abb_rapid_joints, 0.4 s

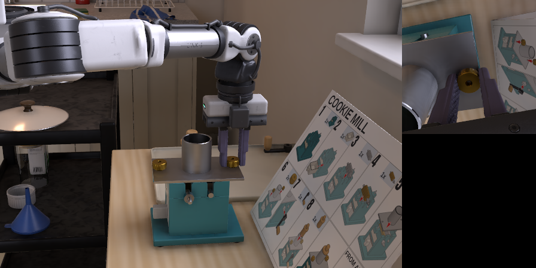R joints 94 106 -90 115 105 -84 128, 597 -257 146, 0 0 -100, 95 -31 0, 24. Torso joints 581. Base. Camera 87 -1064 554, 45 82 -35, 88 -47 2
MoveAbsJ [94.3,106.2,-89.7,115.2,104.8,-83.6,128.4], vmax, fine, tool0;
g_MoveTo 24.5;
Set_torso [580.6];
Set_base [0.0,0.0,0.0];

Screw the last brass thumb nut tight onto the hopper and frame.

MoveAbsJ [94.4,109.0,-91.2,115.2,106.9,-81.1,156.5], vmax, fine, tool0;
g_MoveTo 39.5;
